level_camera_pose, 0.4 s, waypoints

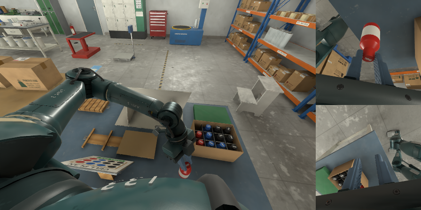R 440 262 59, 0 100 0, -39 0 -92, 27. L 101 439 164, 31 89 -32, 72 0 70, 22. Base. Head 23 43. Camera 587, 0 68 73, 100 0 0
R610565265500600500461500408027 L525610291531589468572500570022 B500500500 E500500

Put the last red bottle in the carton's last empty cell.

L533595304543589486531501595017
